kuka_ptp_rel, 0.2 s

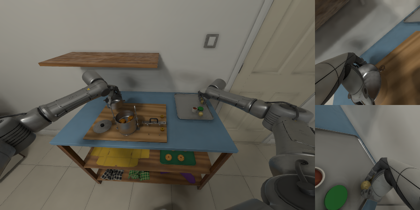R joints 48 68 -54 78 58 -47 20, 748 -558 26, 2 -20 -98, 100 8 0, 15, tips 15 26 134, 17 68 136, 7 47 74, -10 45 66. L joints 69 41 -58 87 56 -65 37, 795 119 121, 1 0 -100, -93 38 -1, 104, tips 8 19 130, 25 -108 136, 7 -108 135, -12 -106 132. Torso joints 641. Base. Head -14 38. Camera 141 -22 552, 76 -19 -62, -24 -97 0

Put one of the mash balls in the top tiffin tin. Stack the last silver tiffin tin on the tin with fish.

R: PTP_REL {A1 -0.03, A2 -0.08, A3 -0.03, A4 -0.10, A5 -0.04, A6 0.07, A7 -0.01}
R: GRIP(0.7)
L: PTP_REL {A1 1.93, A2 1.51, A3 0.36, A4 8.43, A5 0.35, A6 -5.23, A7 6.46}
L: GRIP(95.6)
L: SET_thumb({thumb_x -0.9, thumb_y 1.0, thumb_z -0.1})
SET_torso({t1 0.8})
